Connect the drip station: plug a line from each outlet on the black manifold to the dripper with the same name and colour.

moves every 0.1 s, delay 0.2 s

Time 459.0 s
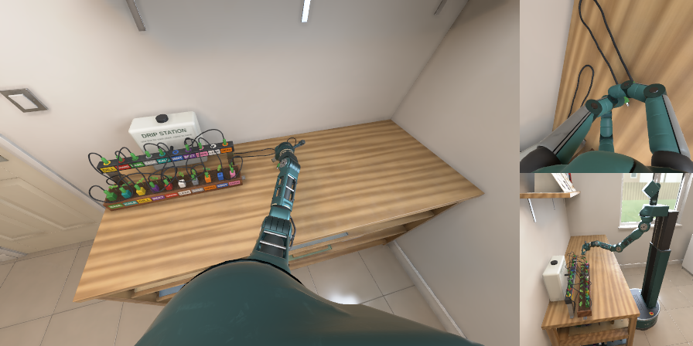C550 R526658415500577564502564423018t500523641i513507633m488507635e510626301

Rt500494502i502501496m499501497
R500501501
R500509505
R500517509501501501500
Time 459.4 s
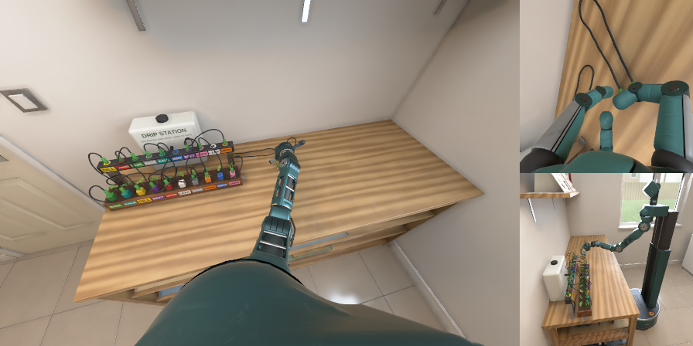C550 R526658415500577564502564423011t500503652i517510615m483510615e510626301

R501521511
R501520511
R501518506500501500500
R501515501
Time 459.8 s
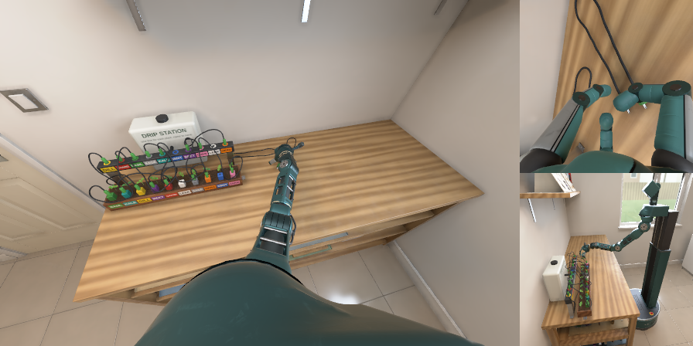C550 R527663418499577564500564423010t500500653i517510612m483510612e510623304

R500510500
R500507500
R500504500
hold
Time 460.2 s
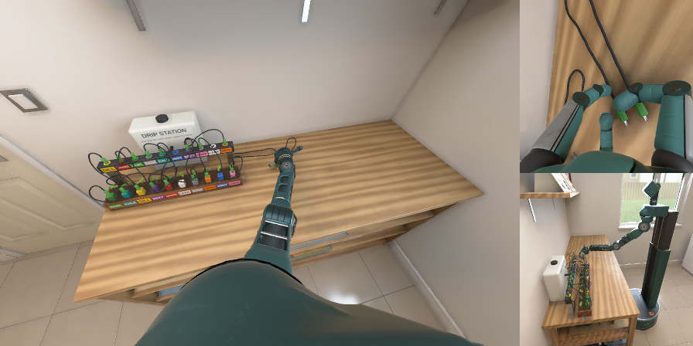C550 R527670420500577564499564423010t500500653i517510612m483510612e511619308

hold
R500501500
R500502499t500501500
R498501494500499500500
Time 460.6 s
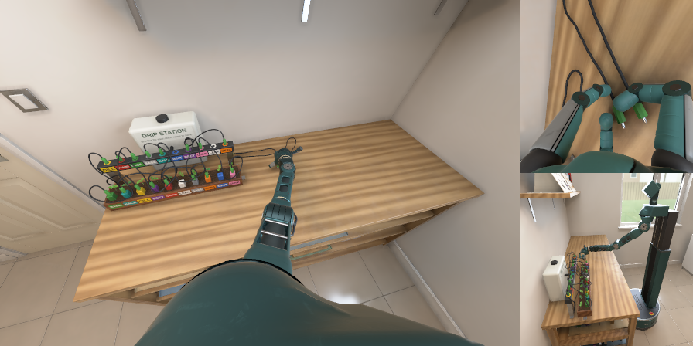C550 R527671420500576564500564424010t500500653i517510612m483510612e511619308

R496501487499498500500
R493501477498496500500t500502499
R490501468497495500500
R489501463496494500500t500503498
